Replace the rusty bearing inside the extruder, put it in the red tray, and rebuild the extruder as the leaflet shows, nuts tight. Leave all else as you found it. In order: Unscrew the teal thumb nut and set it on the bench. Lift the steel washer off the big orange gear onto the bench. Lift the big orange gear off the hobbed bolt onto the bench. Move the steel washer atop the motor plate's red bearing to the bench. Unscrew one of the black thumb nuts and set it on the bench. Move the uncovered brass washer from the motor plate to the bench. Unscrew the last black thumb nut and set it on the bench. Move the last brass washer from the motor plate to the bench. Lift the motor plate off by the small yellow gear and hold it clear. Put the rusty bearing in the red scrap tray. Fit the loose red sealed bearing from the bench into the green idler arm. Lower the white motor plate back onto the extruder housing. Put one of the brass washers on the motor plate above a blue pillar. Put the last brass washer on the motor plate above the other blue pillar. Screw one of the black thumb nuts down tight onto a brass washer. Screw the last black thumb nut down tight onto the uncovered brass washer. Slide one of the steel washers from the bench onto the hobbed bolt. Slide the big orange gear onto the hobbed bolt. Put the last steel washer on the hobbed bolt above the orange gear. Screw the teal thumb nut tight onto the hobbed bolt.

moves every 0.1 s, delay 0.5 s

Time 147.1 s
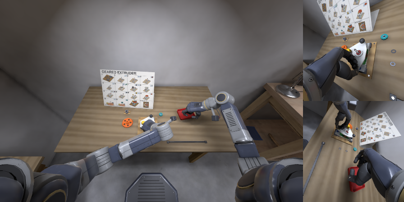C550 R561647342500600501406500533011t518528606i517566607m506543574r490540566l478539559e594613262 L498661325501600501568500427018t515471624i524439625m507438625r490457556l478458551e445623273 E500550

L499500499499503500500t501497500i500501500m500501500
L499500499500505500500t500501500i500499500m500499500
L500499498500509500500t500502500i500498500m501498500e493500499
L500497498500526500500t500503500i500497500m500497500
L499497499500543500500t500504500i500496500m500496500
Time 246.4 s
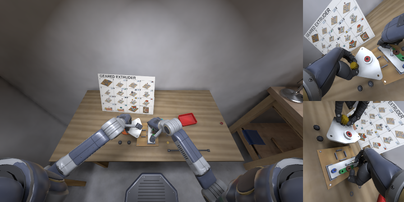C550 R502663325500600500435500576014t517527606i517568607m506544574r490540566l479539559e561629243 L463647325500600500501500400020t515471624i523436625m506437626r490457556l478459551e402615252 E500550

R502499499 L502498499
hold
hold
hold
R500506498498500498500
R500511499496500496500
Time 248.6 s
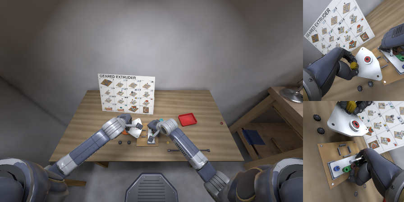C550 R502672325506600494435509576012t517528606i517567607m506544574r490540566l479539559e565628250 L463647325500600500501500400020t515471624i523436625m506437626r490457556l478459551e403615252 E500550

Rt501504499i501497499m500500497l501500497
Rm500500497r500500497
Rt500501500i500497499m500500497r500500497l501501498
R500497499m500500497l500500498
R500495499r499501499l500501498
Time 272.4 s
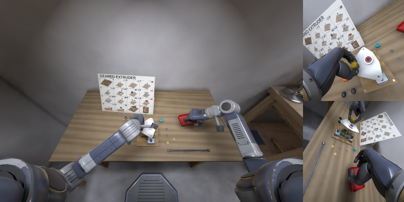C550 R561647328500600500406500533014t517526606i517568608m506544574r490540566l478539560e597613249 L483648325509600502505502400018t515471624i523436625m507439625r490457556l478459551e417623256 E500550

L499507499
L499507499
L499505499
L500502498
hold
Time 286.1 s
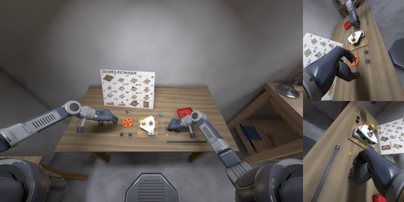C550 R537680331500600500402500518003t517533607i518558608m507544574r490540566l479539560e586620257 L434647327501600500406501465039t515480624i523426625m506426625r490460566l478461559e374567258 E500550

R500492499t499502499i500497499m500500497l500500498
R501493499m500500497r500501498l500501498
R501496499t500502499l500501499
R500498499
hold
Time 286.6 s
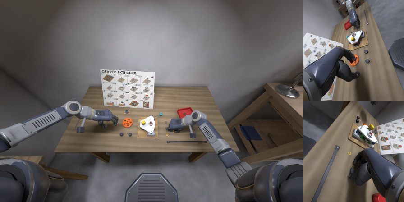C550 R538679331500600500402500518003t518533606i519558608m507544571r490540562l479539556e586620257 L434647327501600500406501465039t515480624i523426625m506426625r490460566l478461559e374567257 E500550

hold
R501492499
R499484500
R493476504
R485471508e507492517
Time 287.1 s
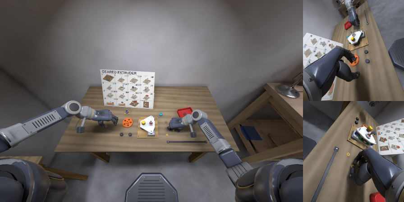C550 R538677331500600500402500518003t518533607i518558608m507544567r490541560l479540554e587619257 L434647327501600500406501465039t515480624i523426625m506426625r490460566l478461559e374567258 E500550

R475471513e504489526
R468474518e499488533
R465476520e495487537
R464477520
R462480521501499501500
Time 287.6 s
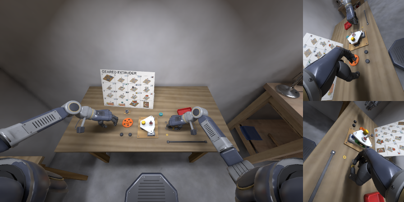C550 R535669332500600500402500518003t518533607i518558608m507544567r490541560l479540554e588618258 L434647327501600500406501465039t515480624i523426625m506426625r490460566l478461559e374567258 E500550

R462486521
R462492521
R464499520
R474511514i501496498
R486521508501499500500t500503499i501495498
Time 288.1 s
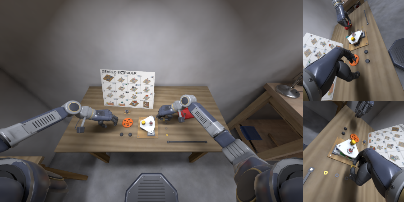C550 R517655343500600499402500517003t518533607i518558608m507544567r490541560l479540554e587612276 L434647327501600500406501465039t515480624i523426625m506426625r490460566l478461559e374567257 E500550

R496521503t500504498i501495497m500500499r500501499l500500499e492501503
R500516499e497501500
R502509498t500503498i501496498
Rt500502499
Rm500500501r500500501l501500501
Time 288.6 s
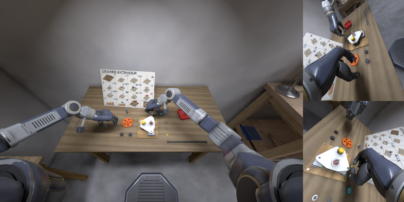C550 R499656353500600499401500516003t518533607i518558608m507544567r490541560l479540554e575605292 L434647327501600500406501465039t515480624i523426625m506426625r490460566l478461559e374567257 E500550

Ri500497498
R501500499t500503498
R501502499
R501504499
R501504499
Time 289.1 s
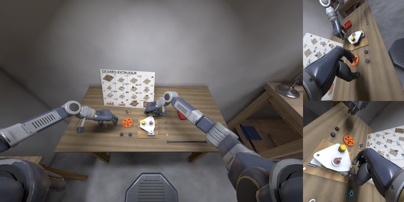C550 R498662353500600500401500516003t518533607i519558608m507544566r490542559l478540553e572606292 L434647327501600500406501465039t515480624i523426625m506426625r490460566l478461559e374567257 E500550

R500503499
R500503499
R501503499
hold
R501500499
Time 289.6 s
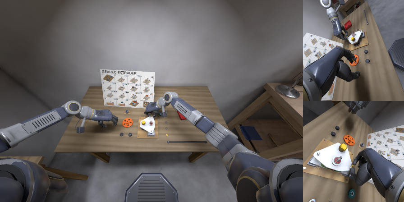C550 R498663353500600500401500516003t518533607i518558608m507544567r490542560l479540554e572607292 L434647327501600500406501465039t515480624i523426625m506426625r490460566l478461559e374567257 E500550

hold
hold
R501501499
R501503499
R501504499
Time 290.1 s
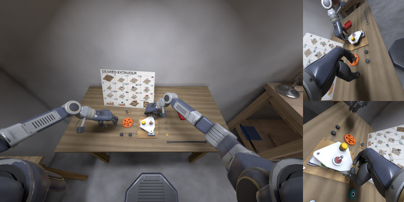C550 R498665353500600500401500516003t518533607i518558608m507544567r490542560l479540554e571607292 L434647327501600500406501465039t515480624i523426625m506426625r490460566l478461559e374567257 E500550

R501503499
hold
hold
hold
Rt500501499i500498499
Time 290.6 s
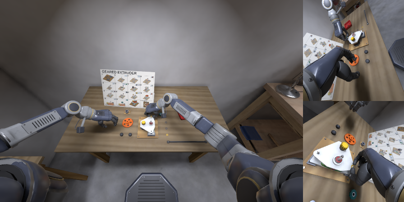C550 R498666354500600500401500516003t518533607i518558608m507544567r490542560l479540554e571607292 L434647327501600500406501465039t515480624i523426625m506426625r490460566l478461559e374567257 E500550

Rt501500500i500499500
Rt500498500i500502500
Rt500497501i500503500
Rt499494500i499507500m500500501r500500501l500500501
Rt500496501i499506500m500500504r500500502l500499502
Rt499498499m500500505l500498503
Rt500500499m500500505r500500502
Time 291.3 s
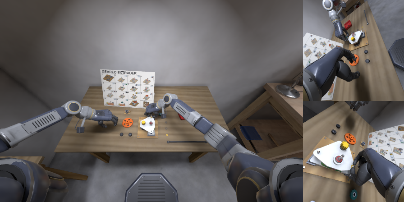C550 R498667354500600500401500516003t518533607i518558608m507544567r490542560l479540554e571607292 L434647327501600500406501465039t515480624i523426625m506426625r490460566l478461559e374567257 E500550

Rr499500502l500500502
Rl500500502
Rr500500502
hold
R501496499r500499501
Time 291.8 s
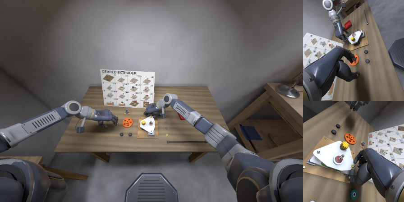C550 R498667354500600500401500516012t517527607i517565608m507544571r490542562l479539556e571607292 L434647327501600500406501465039t515480624i523426625m506426625r490460566l478461559e374567257 E500550

R501490499r500499501
R501481499
R501472498
R506470494
R513476487
R521486478e521504484
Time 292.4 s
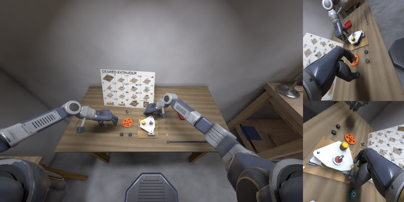C550 R498666354500600500401500516012t517528606i517565608m507544574r490541565l478539559e571607292 L434647327501600500406501465039t515480624i523426625m506426625r490460566l478461559e374567257 E500550

R529496470499499500500
R533504466499498500500
R532511466
R530519468500499500500
R527526470500498500500e507515461
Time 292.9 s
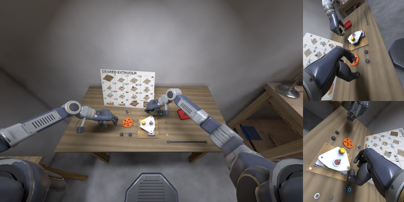C550 R501653350500600501401500516012t517528606i517565608m507544574r490541565l478539559e576606290 L434647327501600500406501465039t515480624i523426625m506426625r490460566l478461559e374567257 E500550

R524529474
R522528478
R515524484
R507519491499499499500
R502513497
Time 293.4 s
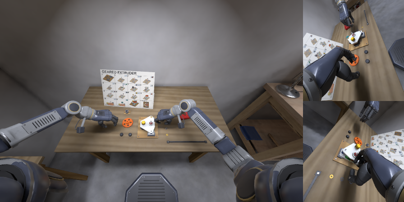C550 R518659333499600501401499514012t517528606i517565608m507544574r490541565l478539559e586615271 L434647327501600500406501465039t515480624i523426625m506426625r490460566l478461559e374567257 E500550

hold
hold
R501499499
hold
R501502499
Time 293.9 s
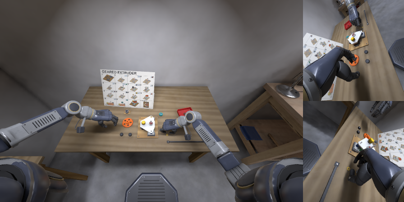C550 R526672324500600500401500512012t517528606i517565608m507544574r490541565l478539559e585620256 L434647327501600500406501465039t515480624i523426625m506426625r490460566l478461559e374567258 E500550

R500508499
R500513499
R501514499
R501512499
R500508499
R500504499
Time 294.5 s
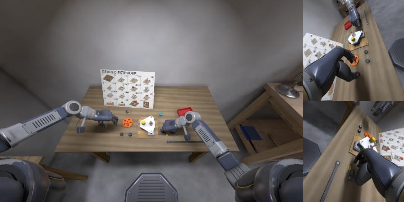C550 R526674325500600500401500512012t517528606i517565608m507544574r490541565l478539559e585621256 L434647327501600500406501465039t515480624i523426625m506426625r490460566l478461559e374567258 E500550

R501501499
hold
hold
Rt500504500i500496500
R501499500t500505500i500495500
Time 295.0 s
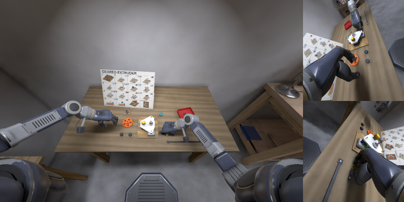C550 R526680324500600499401500512012t517528606i517565608m507544574r490541565l478539559e583621255 L434647327501600500406501465039t515480624i523426625m506426625r490460566l478461559e374567258 E500550

Ri501495500
Rt500503500i501495500
Ri501495500
Rt500502500i500495500
Rt500499499i500499499
Rt500502498i500498498m500500499r500500499l501501499
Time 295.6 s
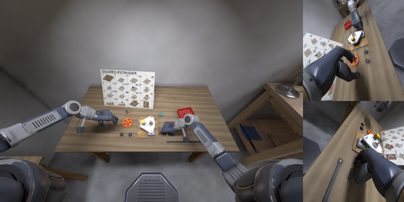C550 R526680325500600500401500512006t517531606i518562608m507544574r490541565l478539559e583621255 L434647327501600500406501465039t515480624i523426625m506426625r490460566l478461559e374567258 E500550

Rm500500497r500500497l501501497
Rt501504498i501496499
R500497499m500500497r500500497l500500497
R500494499i501495498m500500497r500500497
R501493499m500500497l500500498
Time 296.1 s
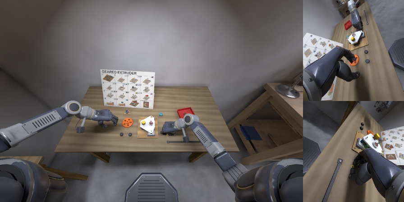C550 R526680325500600500401500512003t517532607i518557608m507544574r490541565l478539559e583621256 L434647327501600500406501465039t515480624i523426625m506426625r490460566l478461559e374567258 E500550

R501493499m500500497r500500497l501501498
hold
R501498499m500500497r500501498l500501499
hold
hold
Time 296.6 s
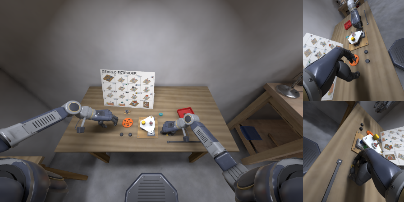C550 R526678325500600500401500512002t518533606i519558609m507544569r490541561l479539555e584621255 L434647327501600500406501465039t515480624i523426625m506426625r490460566l478461559e374567258 E500550

R500491499
R498481499
R491470499e507495507
R482463499500501501500t499503499i501495497m500501500r499501499l500501499e506494513
R473461500e502494519
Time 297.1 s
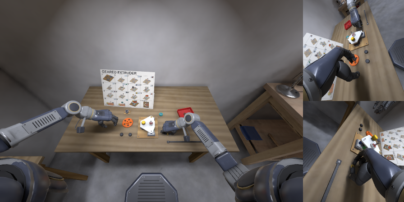C550 R526677325500600500401500512002t518533606i518558609m507544565r490541558l479541553e584621255 L434647327501600500406501465039t515480624i523426625m506426625r490460566l478461559e374567258 E500550

R466463500500502500500e498494525
R459473500e493494528
R456486500500502500500e487495528
R465504500
R478518500
